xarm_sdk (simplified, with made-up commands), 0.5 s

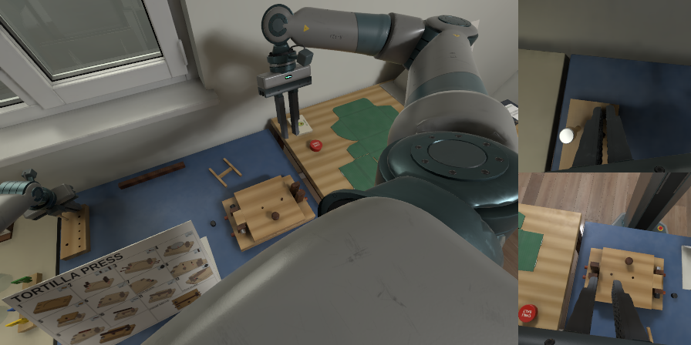R 396 -390 350, -41 10 -91, 25 97 0, 23. L 805 277 46, 33 0 -94, 1 -100 1, 7. Base. Head -39 57. Camera 111 -45 817, 42 -34 -84, -63 -78 0
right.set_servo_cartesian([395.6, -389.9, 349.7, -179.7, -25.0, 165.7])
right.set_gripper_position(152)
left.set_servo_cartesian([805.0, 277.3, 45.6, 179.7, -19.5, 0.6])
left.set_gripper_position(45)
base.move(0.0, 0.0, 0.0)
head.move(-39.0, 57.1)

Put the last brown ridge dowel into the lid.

right.set_servo_cartesian([395.8, -390.0, 349.6, -179.7, -25.0, 165.7])
left.set_servo_cartesian([803.7, 276.2, 60.7, 179.7, -19.5, 0.6])
left.set_gripper_position(2)
base.move(0.0, -0.1, 0.0)
head.move(-38.9, 57.1)
